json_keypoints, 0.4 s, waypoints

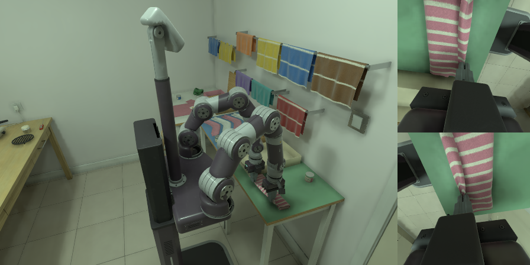R 386 -82 43, 0 0 -100, 100 -1 0, 2. L 372 73 43, -1 0 -100, -100 0 1, 2. Base. Camera -153 -785 927, 23 83 -50, 95 -29 -6
{"right": {"points": [385.7, -82.0, 162.8, 374.9, -82.1, 42.8, 397.0, -82.2, 42.9]}, "left": {"points": [373.1, 73.6, 163.1, 360.8, 73.3, 43.3, 382.3, 73.4, 43.0]}, "base": [0.0, 0.0, 0.000]}

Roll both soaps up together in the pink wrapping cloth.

{"right": {"points": [385.4, -81.8, 154.8, 374.0, -82.1, 34.8, 397.5, -82.3, 34.8]}, "left": {"points": [371.9, 72.3, 154.8, 359.7, 72.3, 34.9, 382.8, 72.1, 34.7]}}
